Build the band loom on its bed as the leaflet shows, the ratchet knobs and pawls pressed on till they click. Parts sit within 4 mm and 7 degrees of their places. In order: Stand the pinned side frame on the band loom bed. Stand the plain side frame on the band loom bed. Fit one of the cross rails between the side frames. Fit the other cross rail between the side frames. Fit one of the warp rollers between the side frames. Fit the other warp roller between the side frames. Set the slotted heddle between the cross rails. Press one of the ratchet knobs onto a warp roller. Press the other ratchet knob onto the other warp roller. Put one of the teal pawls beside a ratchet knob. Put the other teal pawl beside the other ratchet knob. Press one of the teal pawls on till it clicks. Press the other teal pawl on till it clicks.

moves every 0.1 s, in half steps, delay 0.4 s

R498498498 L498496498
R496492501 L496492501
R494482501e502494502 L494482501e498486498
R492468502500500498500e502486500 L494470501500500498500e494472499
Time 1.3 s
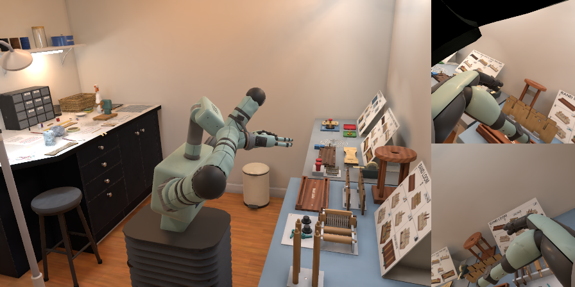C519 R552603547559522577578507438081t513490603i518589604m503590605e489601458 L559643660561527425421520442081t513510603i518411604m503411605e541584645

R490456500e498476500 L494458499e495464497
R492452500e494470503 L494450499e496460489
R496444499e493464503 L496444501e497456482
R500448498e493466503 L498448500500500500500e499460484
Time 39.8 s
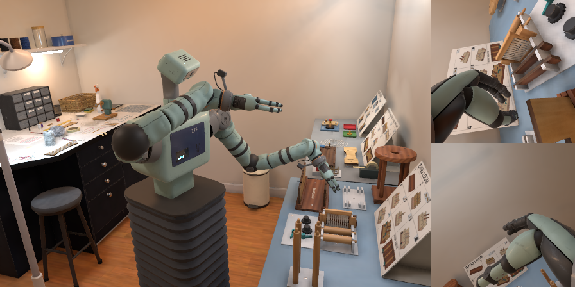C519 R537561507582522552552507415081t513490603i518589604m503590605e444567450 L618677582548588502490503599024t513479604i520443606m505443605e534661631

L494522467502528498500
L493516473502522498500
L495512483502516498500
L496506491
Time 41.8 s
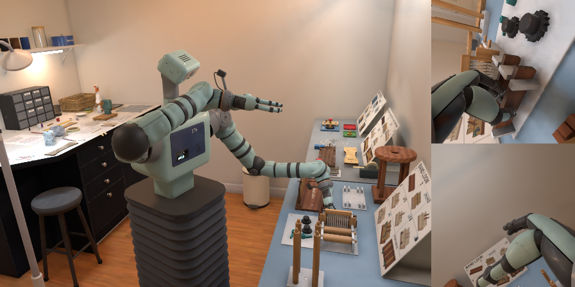C519 R537561507582522552552507415081t513490603i518589604m503590605e443567450 L616699566548587485531500595008t513472604i520452605m505451605e538660621

Lt502481492i498510496m499509495
hold
L498498500t502482493i498510497m499509496
Li498510496
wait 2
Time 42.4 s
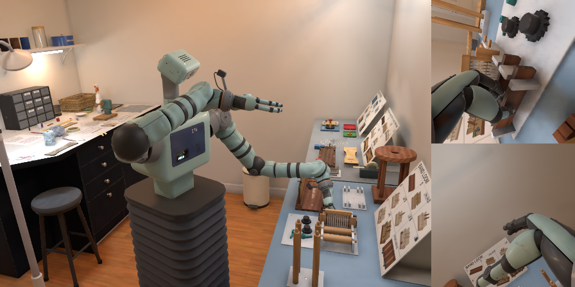C519 R537561507582522552552507415081t513490603i518589604m503590605e443567450 L616699566548587485531500595004t513470604i520453605m505453605e538660621

L500478502
L498460502
L498452502
L499450504
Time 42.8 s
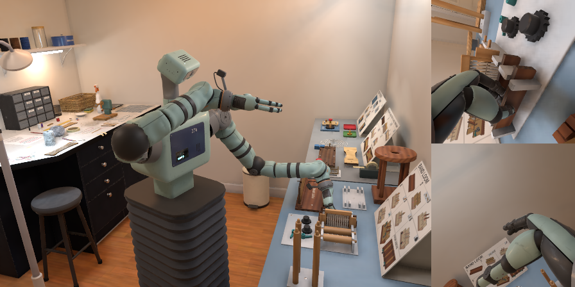C519 R537561507582522552552507415081t513490603i518589604m503590605e443567450 L616699566548587485531500595004t512470604i520454605m504453605e538660621

L496446519
L495442538e504490530
L495436560e502486542
L492434575
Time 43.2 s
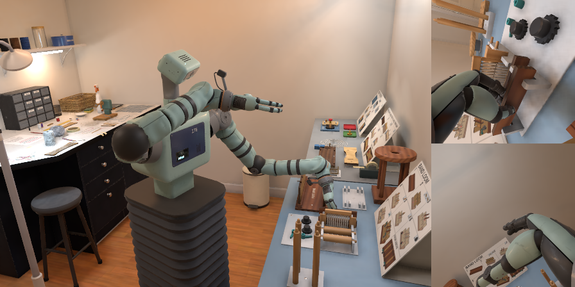C519 R537561507582522553552507415081t513490603i518589604m503590605e443567450 L616693566548587485531500595004t513470604i521454605m504453605e539659623

L492436585
L493442591
L492458597
L491476602
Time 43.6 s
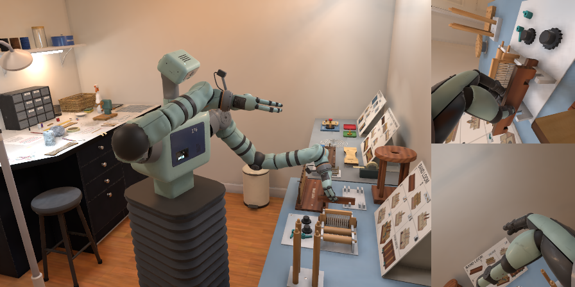C519 R537561507582522553552507415081t513490603i518589604m503590605e443567450 L616680575548587485531500595004t513470604i521454605m504453605e540657631

L491490603e477486547
L491500603e475490539
L492506605
L490506606
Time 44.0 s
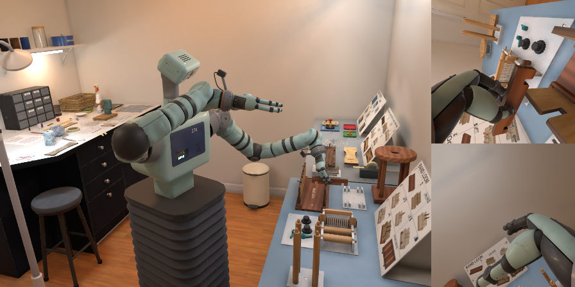C519 R537561507582522553552507415081t513490603i518589604m503590605e443567449 L614669595548587485531500595004t513470604i521454605m504453605e538651646

L491506600
L492508587
L493518556
L495526525
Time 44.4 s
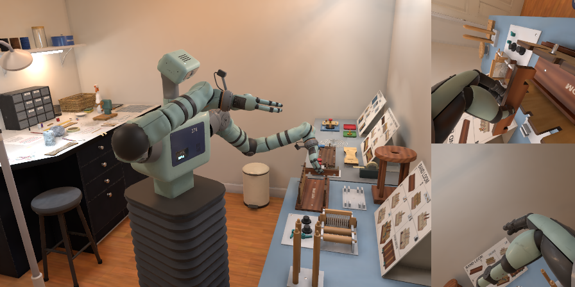C519 R537561507582522553552507415081t513490603i518589604m503590605e443567449 L612669621548586484531500595004t513470604i521454605m504453605e531647658

L497518507
hold
hold
hold
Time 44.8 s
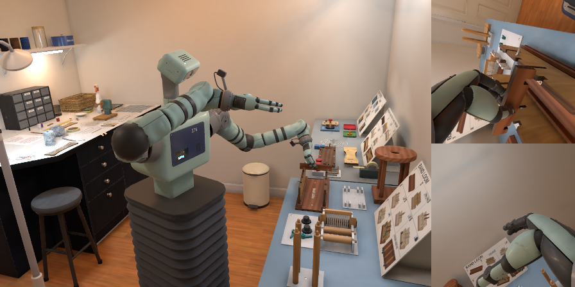C519 R537561507582522553552507415081t513490603i518589604m503590605e443567449 L611672636548586484531500595004t513470604i521454605m504453605e529645662

hold
hold
hold
hold
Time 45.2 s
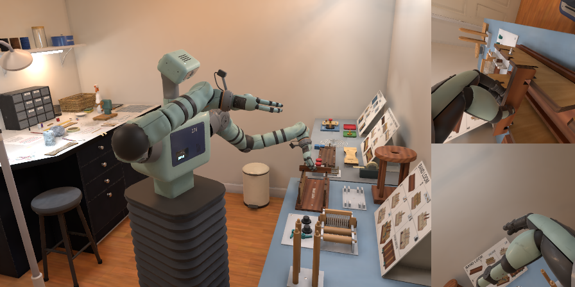C519 R537561507582522552552507415081t513490603i518589604m503590605e443567449 L611675637548587485531500595004t513470604i521454605m504453605e529646661

hold
L496500499496502501500t501482493i497510496m500509495
L495506497494502501500
L498510498
L498512498498500498500
L498514498
L496516501500500500500
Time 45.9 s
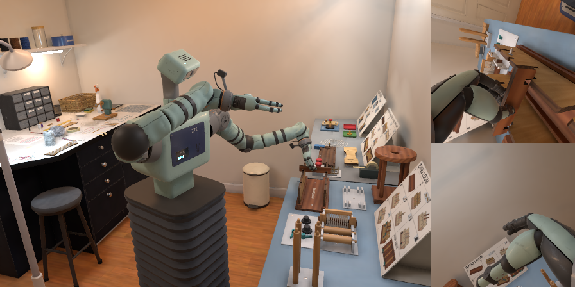C519 R537561507582522552552507415081t513490603i518589604m503590605e443567449 L611675637547587483532501595004t512470604i520454605m504453605e529646661

L496510501
hold
hold
hold
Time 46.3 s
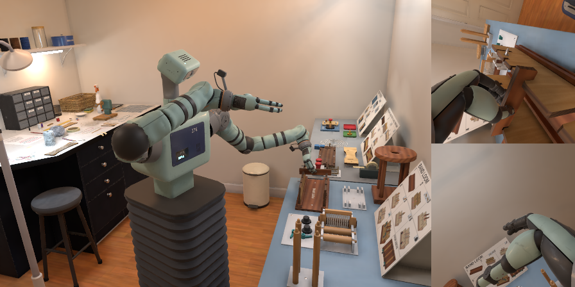C519 R537561507582522552552507415081t513490603i518589604m503590605e443567449 L611678637547586481532503595004t512470604i519454605m505454605e529648660

hold
hold
Lt501490497i499505498m500505498
L498496498t500499500i500501500m500501500
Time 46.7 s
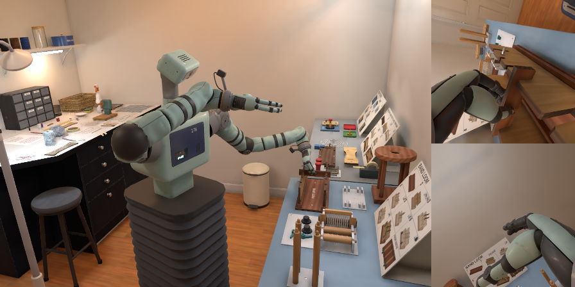C519 R537561507582522552552507415081t513490603i518589604m503590605e444567449 L611680637547586481532503595004t512470604i519454605m505454605e529648659

Lt500501500i500499500m500499500
Lt500501500i500498500m500498500
L498496500t500501500i500498500m500498500
Lt500502500i500497500m500497500
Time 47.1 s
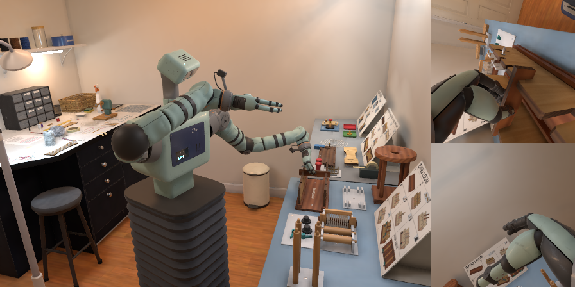C519 R537561507582522552552507415081t513490603i518589604m503590605e443567449 L611680637547586481532503595006t512471604i520453605m505453605e529648659

Lt501506500i500493500m500494500
Lt501505500m500494500
L498484498t501503500
L497460496e503492506
L498454478t500501500i500497500m501498500
L499468441496500499500
